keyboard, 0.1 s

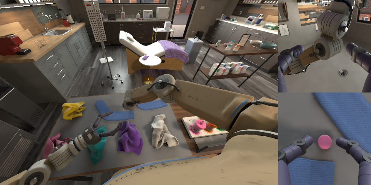R -70 636 461, -8 82 56, 99 0 14, 37, tips 0 -27 146, 0 26 146. L -122 429 232, 73 0 68, -68 0 73, 70, tips 0 43 146, 0 -43 146. Base. Head -22 46. Camera 1509, 0 72 70, 100 0 0

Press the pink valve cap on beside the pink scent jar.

R> f4 x9 thumb 0 3 0 index 0 -3 0
